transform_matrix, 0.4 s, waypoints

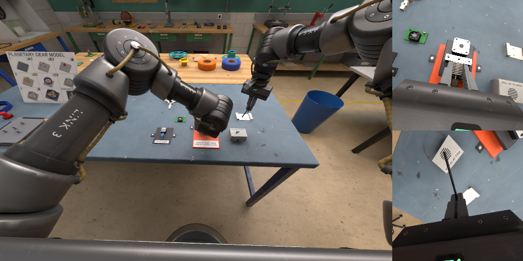R 644 -243 131, 0 0 -100, 58 82 0, 3. L 590 -37 64, 72 0 -70, -1 -100 0, 23. Base. Head 1 48. Camera 129 2 522, 67 2 -74, 3 -100 0
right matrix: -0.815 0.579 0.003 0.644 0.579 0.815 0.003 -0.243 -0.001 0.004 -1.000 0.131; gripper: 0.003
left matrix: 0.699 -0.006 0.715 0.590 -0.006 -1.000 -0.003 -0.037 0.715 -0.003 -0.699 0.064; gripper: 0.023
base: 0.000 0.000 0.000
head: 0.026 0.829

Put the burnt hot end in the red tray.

right gripper: 0.000
left matrix: 0.700 -0.006 0.714 0.591 -0.006 -1.000 -0.003 -0.035 0.714 -0.002 -0.700 0.093; gripper: 0.000
